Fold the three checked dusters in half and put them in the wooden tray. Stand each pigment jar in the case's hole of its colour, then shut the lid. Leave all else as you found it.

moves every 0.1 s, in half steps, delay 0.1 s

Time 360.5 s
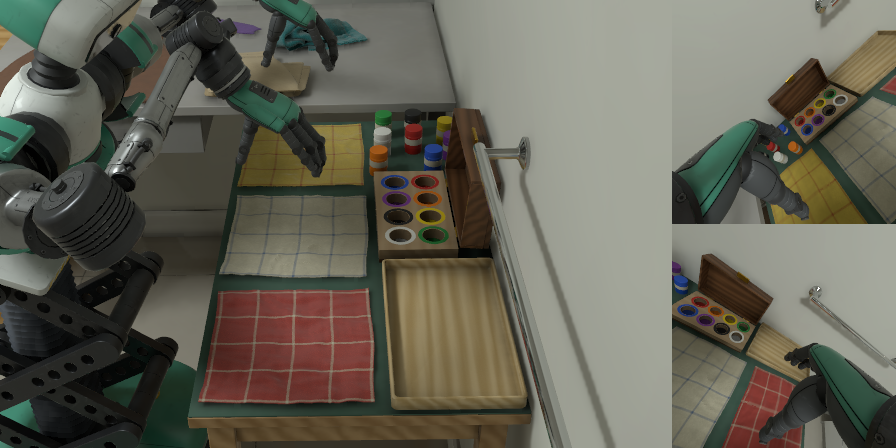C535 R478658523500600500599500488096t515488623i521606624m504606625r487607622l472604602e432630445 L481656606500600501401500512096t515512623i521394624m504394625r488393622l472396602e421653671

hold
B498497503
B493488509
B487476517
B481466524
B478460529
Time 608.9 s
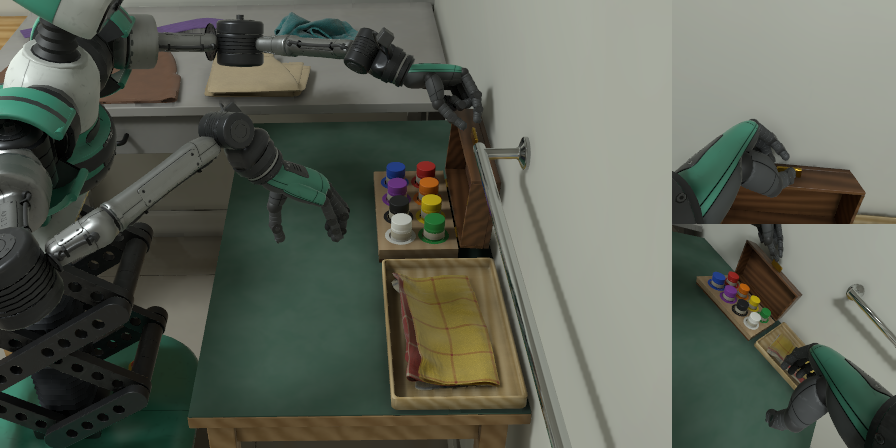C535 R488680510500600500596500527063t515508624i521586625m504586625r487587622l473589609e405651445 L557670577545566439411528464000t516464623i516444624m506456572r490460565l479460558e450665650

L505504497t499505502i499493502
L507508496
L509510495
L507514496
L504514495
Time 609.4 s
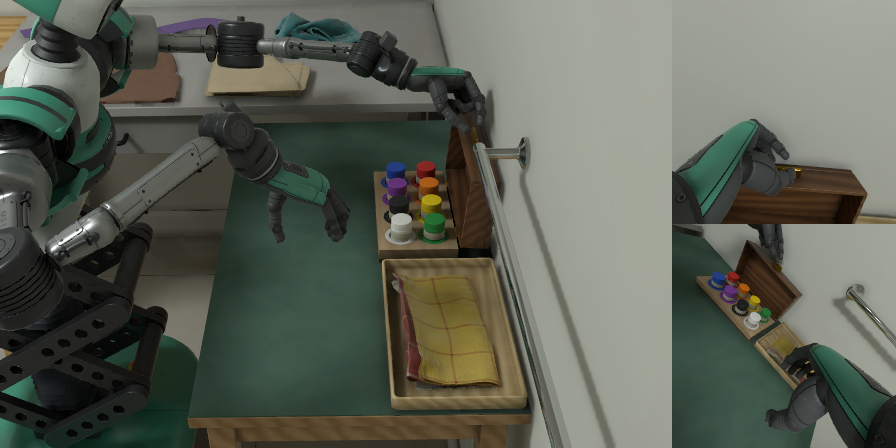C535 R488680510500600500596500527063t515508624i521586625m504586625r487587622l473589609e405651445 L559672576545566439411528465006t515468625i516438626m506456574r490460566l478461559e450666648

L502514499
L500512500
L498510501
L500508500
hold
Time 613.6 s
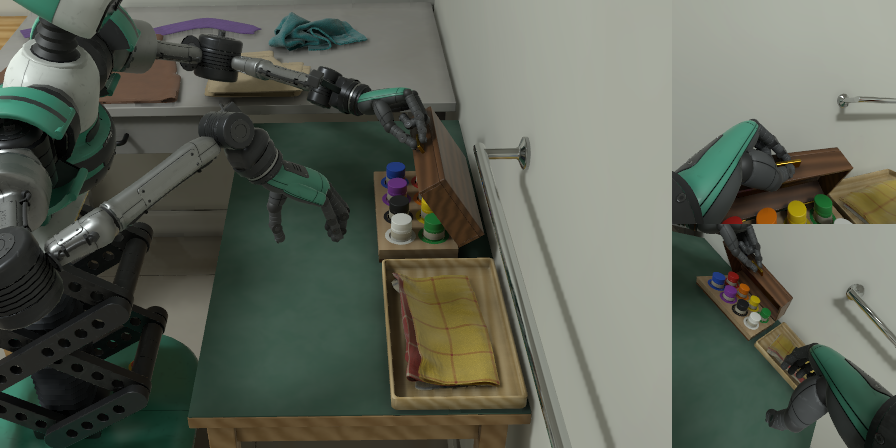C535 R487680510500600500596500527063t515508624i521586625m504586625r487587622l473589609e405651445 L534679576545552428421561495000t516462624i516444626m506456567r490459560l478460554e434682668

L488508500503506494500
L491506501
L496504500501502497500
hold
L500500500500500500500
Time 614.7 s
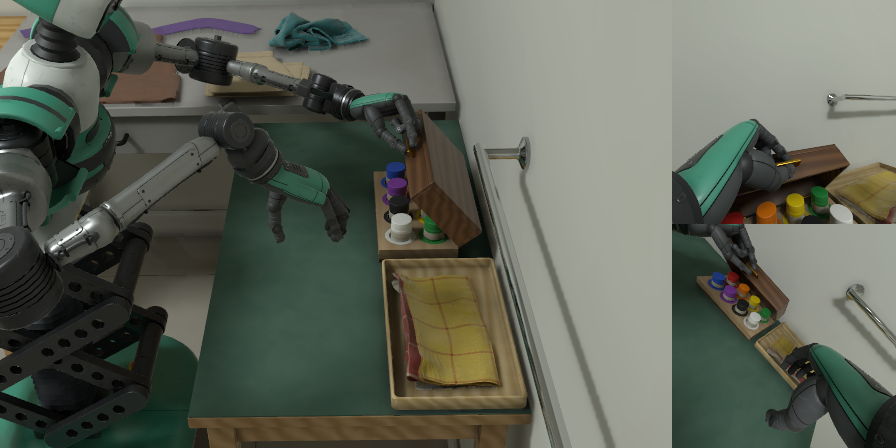C535 R487680510500600500596500527063t515508624i521586625m504586625r487587622l473589609e405651445 L530681576545551427424565499000t516462624i516444626m506456567r490459560l478460555e431684669

L487508501503504494500
L484512500505506493500
L481514499506506490500
L479516500507508489500
L479518500507508489500
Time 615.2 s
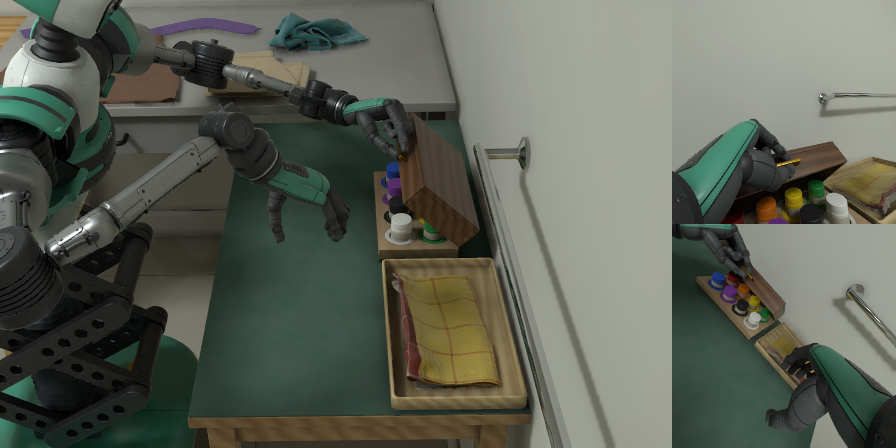C535 R487680510500600500596500527063t515508624i521586625m504586625r487587622l473589609e405651445 L526684576545551427430571506000t516462624i516444626m506456567r490459560l478460555e428687671

L479520500506508487500
L478522501508508486500
L479524500508506486500
L481524499508506486500
L481526499511506487500
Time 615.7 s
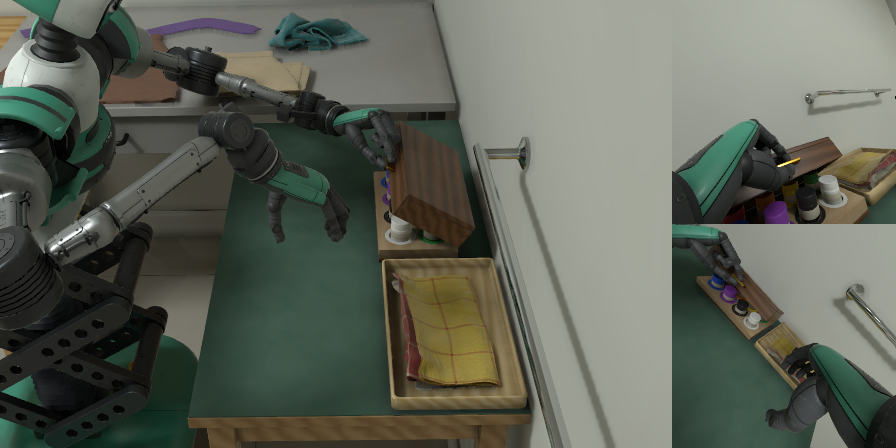C535 R487680510500600500596500527063t515508624i521586625m504586625r487587622l473589609e404651445 L521690575547551428440578516000t516463624i516445626m506456567r490459560l478460555e423692671

L482526501511506487500
L484526500511506487500t499494498i501506497l501499499
L484528500511506487500i501507497m500500499r500499499
L486530499511506487500t499493498i501508497m500499498r500499498l500499498
L487530498511506487500t500492498i501509497m500500497
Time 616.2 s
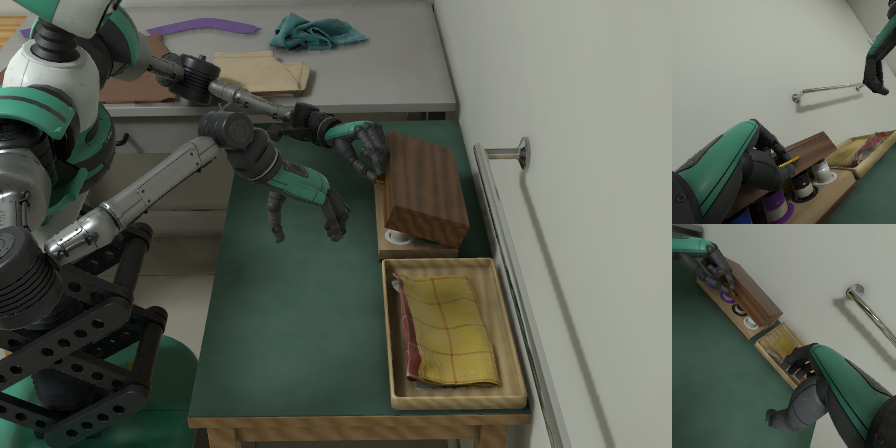C535 R487680510500600500596500527063t515508624i521586625m504586625r487587622l473589609e404651445 L517696576550552431450583526000t516462624i516444625m506456567r490458559l479459554e420695671

L500500500500500500500m500500497r499499497l500499498
Lm500500498
Lm500499498
hold
hold
L501500502500500500500
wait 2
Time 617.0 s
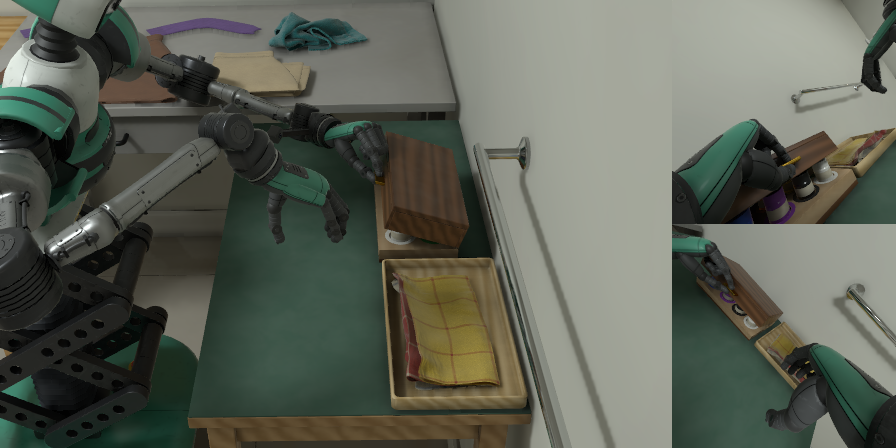C535 R487680510500600500596500527063t515508624i521586625m504586625r487587622l473589609e405651445 L517696576551552431451583527000t517463625i516446625m506455563r490458557l479458552e420695671

hold
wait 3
Le502492503
Le503492505
Lt499492497i501505498r500499499l500500499e503490505
Lt499495498i501503499m500501501r500500501l500500501e503488505
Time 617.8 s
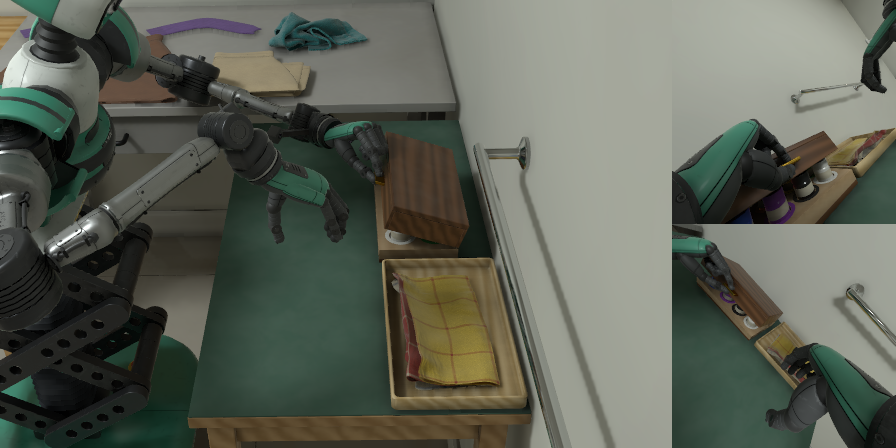C535 R487680510500600500596500527063t515508624i521586625m504586625r487587622l473589609e405651444 L517696576550552431451583527000t516463625i516446625m506455563r490457557l478458551e420695671

Li501502499m500501503l500501502e504486507
Lm500501504r500501503e507482508
Li500502499l501501502e509478511
Le514468515
L500500500t499494498i500504499e519454521
L500500500e527438526
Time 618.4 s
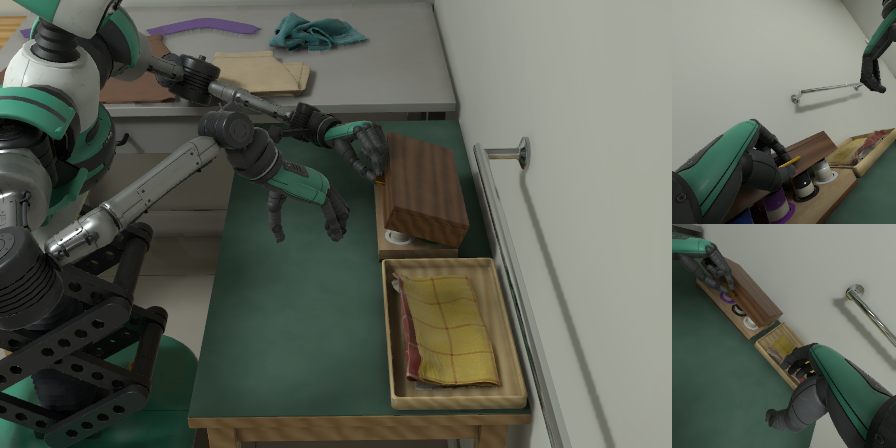C535 R488680510500600500596500527063t515508624i521586625m504586625r487587622l473589609e404650445 L517696575550552431451583527000t515463624i516444625m506456567r490458559l479460554e421693672

L502502503t502494498i501505499e533422529
L507504508501494502500t503493498i501506498m500500499e538408529
Lt502492498r500500499l500500499e540404525
Lt500492498i501505499m500500498r500499498l500499498e534418515
Lt495493497i501506498m500499498e526436505
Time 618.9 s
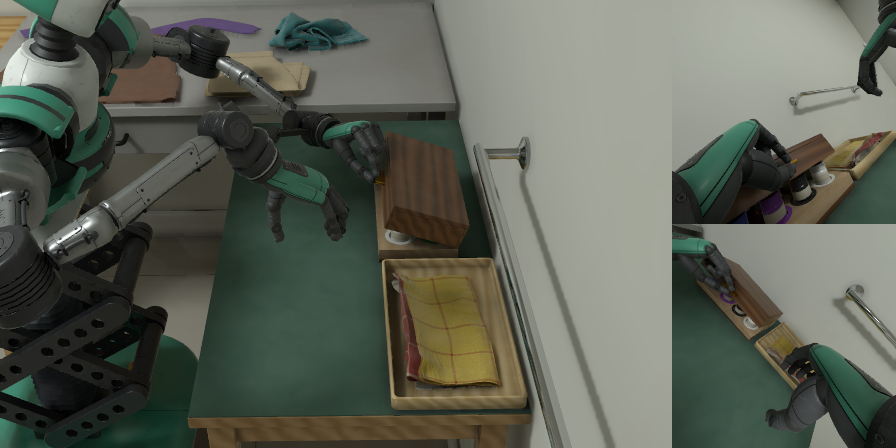C535 R487680510500600500596500527063t515508624i521586625m504586625r487587622l473589609e404651445 L516695575550551431451583526000t520461624i517446625m506456566r490458559l478460554e429675677

L506506506t494494498m500499497r500499498l500499498
Li501507497r500499498
hold
hold
L505508504502500499500
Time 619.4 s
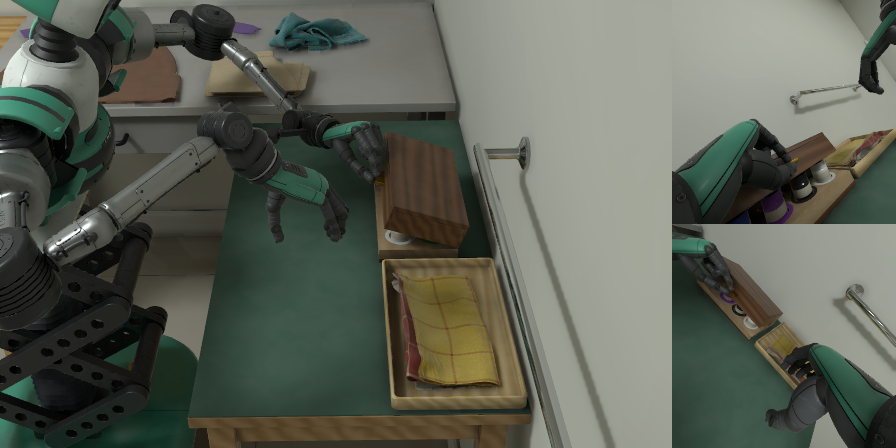C535 R487680510500600500596500527063t515508624i521586625m504586625r487587622l473589609e404651445 L516695575550552431451583526000t520461624i517446625m507455563r490457556l478458551e430670677

L503510505503500498500
L502514503505500497500t493493498e502496499
L500518504505502497500
L500522504504502495500
L500524504506502494500t492493497
